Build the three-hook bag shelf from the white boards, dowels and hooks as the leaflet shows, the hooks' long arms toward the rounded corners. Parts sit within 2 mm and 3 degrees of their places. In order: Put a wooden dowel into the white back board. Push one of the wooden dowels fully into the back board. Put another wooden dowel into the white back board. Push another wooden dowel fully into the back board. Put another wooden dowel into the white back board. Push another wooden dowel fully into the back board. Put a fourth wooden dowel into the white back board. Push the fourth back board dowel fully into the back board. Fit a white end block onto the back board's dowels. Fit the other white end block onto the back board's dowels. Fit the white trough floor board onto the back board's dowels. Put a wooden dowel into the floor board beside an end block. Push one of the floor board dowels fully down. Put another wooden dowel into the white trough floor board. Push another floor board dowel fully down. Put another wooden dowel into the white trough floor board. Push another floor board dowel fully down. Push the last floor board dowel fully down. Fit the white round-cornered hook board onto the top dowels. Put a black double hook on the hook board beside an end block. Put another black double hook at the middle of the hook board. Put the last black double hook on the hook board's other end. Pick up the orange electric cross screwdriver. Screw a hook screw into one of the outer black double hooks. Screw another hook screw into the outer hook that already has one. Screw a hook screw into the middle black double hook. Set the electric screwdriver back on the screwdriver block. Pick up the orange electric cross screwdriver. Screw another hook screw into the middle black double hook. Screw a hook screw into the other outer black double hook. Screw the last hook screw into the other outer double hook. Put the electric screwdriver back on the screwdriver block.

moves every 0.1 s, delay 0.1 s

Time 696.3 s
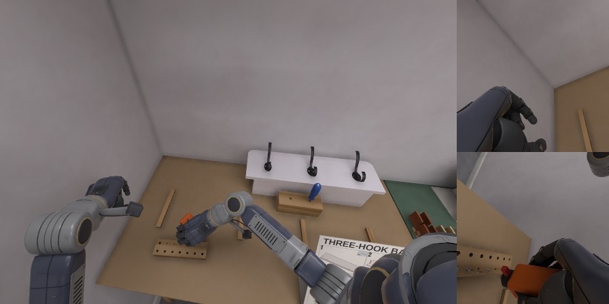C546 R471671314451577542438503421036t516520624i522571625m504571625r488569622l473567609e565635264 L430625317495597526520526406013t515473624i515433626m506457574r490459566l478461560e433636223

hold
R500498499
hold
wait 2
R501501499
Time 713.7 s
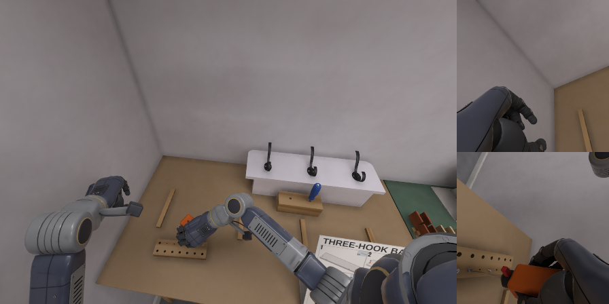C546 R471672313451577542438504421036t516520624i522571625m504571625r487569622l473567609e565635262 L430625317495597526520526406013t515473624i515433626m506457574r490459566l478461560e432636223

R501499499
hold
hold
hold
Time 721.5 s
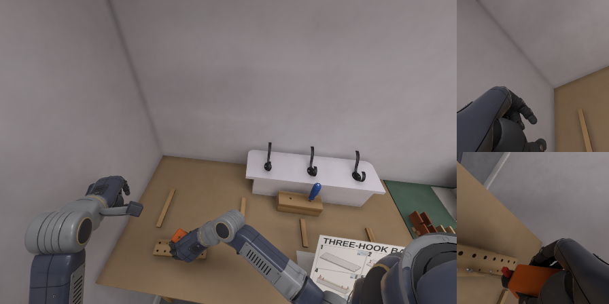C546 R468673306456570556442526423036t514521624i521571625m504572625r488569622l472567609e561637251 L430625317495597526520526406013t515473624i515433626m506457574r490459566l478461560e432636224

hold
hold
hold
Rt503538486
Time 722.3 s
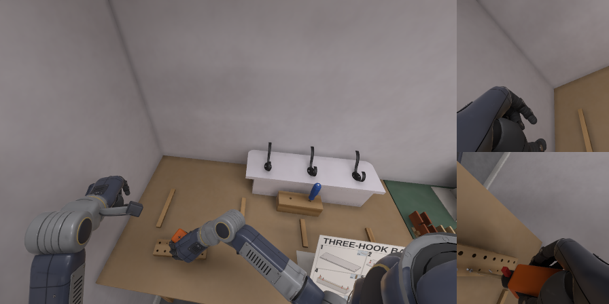C546 R468673306456570556442526423036t515521624i521571625m504572625r488569622l472567609e561637251 L430625317495597526520526406013t515473624i515433626m506457574r490459566l478461560e432636223

hold
hold
hold
hold
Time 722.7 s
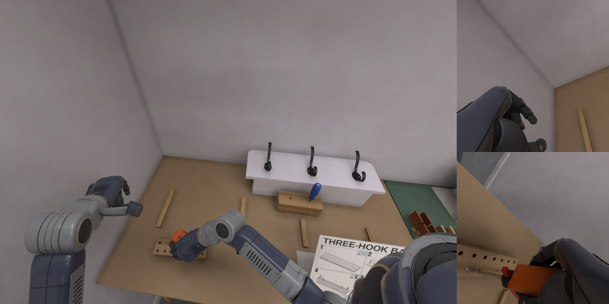C546 R468673306456570556442526423036t515521624i521571625m504572625r488569622l472567609e561637251 L430625317495597526520526406013t515473624i515433626m506457574r490459566l478461560e432636224

hold
hold
hold
hold
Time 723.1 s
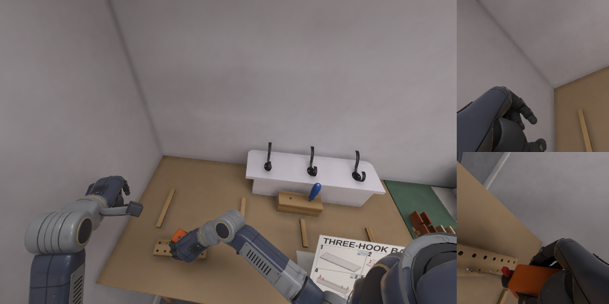C546 R468673306456570556442526423036t515521624i521571625m504572625r488569622l472567609e561637251 L430625317495597526520526406013t515473624i515433626m506457574r490459566l478461560e432636224

hold
hold
hold
hold
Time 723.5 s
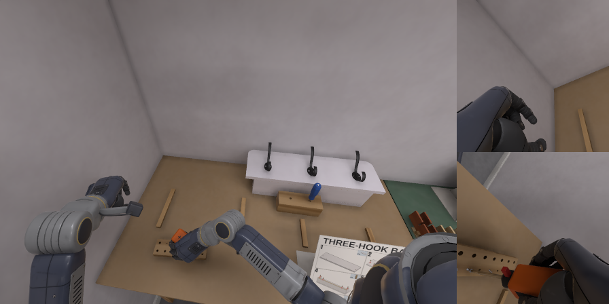C546 R468673306456570556442526423036t515521624i521571625m504572625r488569622l472567609e561637251 L430625317495597526520526406013t515473624i515433626m506457574r490459566l478461560e432636224

hold
Rt504538486r500494498l501500500
hold
hold
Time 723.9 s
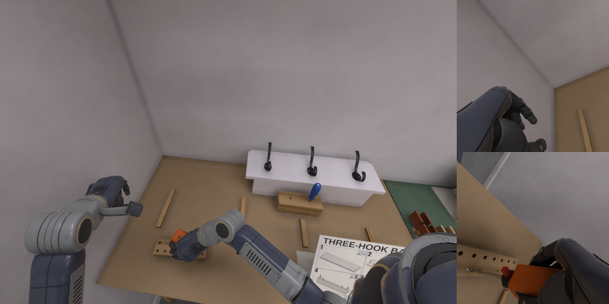C546 R468673306456570556442526423036t515521624i521571625m504572625r488569622l472567609e561637251 L430625317495597526520526406013t515473624i515433626m506457574r490459566l478461560e432636224

hold
hold
hold
hold
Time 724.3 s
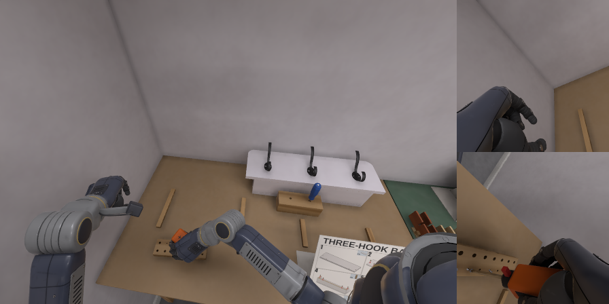C546 R468673306456570557442526423036t515521624i521571625m504571625r487569621l473567609e561637251 L430625317495597526520526406013t515473624i515433626m506457574r490459566l478461560e432636224

R501502500
R500502501498500498500
R498502503497501497500
R496502504496501496500
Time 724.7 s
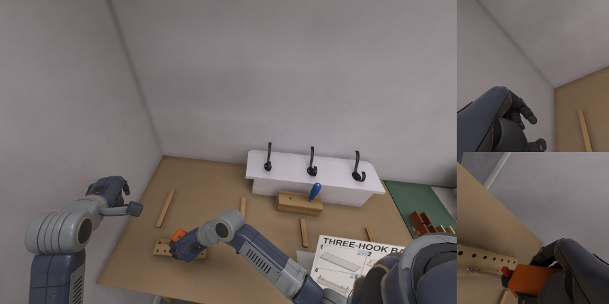C546 R468673306457571556442526423036t515521624i521571625m504571625r487569621l473567609e562637254 L430625317495597526520526406013t515473624i515433626m506457574r490459566l478461560e432636224

R496501504496501496500
R496502504496501496500
R496502504496501496500r501495499l499499500
R497502504497502496500
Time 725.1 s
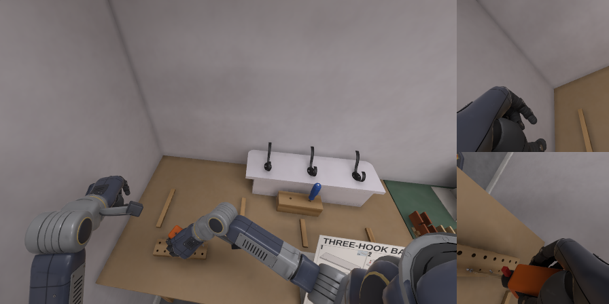C546 R465673308461575553443525422036t515520624i521571625m504571625r487569621l473567609e563635266 L430625317495597526520526406013t515473624i515433626m506457574r490459566l478461560e432636223

R497502503497502496500
R497502504496501496500l500501500
R496502504496501496500
R497502504496501496500
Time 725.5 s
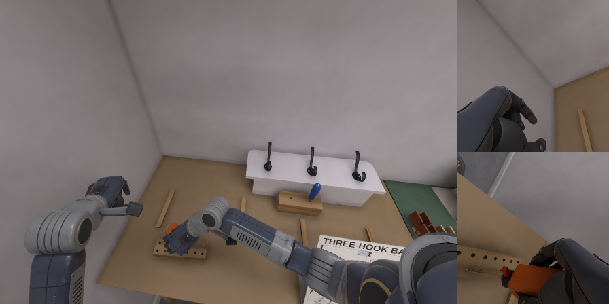C546 R463673310467580550443525422036t515521624i521571625m504571625r487569622l472567609e562632275 L430625317495597526520526406013t515473624i515433626m506457574r490459566l478461560e432636224

R497502504496501497500
R498502502498501498500t503538486l501499500
R500502500499501498500
R501502500499500499500
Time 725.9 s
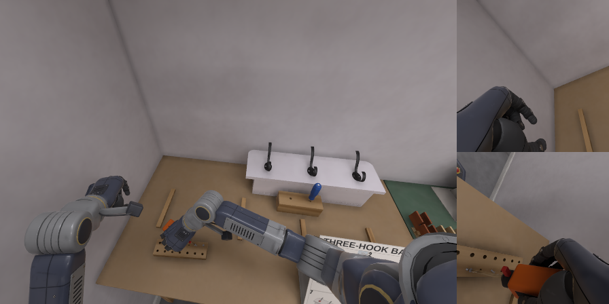C546 R462673311471583547443524422036t515521624i521571625m504572625r487569622l472568609e559630280 L430625317495597526520526406013t515473624i515433626m506457574r490459566l478461560e433636223

hold
hold
hold
hold
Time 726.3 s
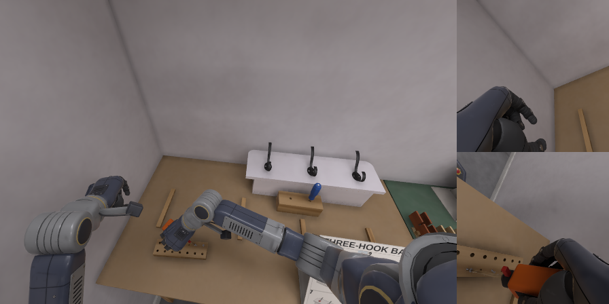C546 R461673311472584547443524422036t515521624i521571625m504571625r487569622l473567609e559629281 L430625317495597526520526406013t515473624i515433626m506457574r490459566l478461560e433636223

hold
hold
hold
hold
